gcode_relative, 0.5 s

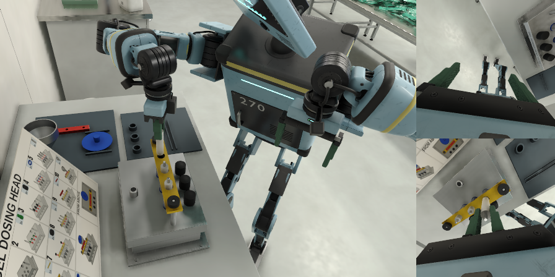R 450 -185 1058, 1 1 -100, -90 -43 -1, 20. L 361 175 1122, -1 0 -100, 0 -100 0, 110. Base. Camera 964 227 1612, -67 -34 -65, -52 85 8

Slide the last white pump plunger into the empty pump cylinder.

T1 G91 G1 X-1.5 Y0.9 Z-5.7 A0.0 B0.0 C0.0 S11.6
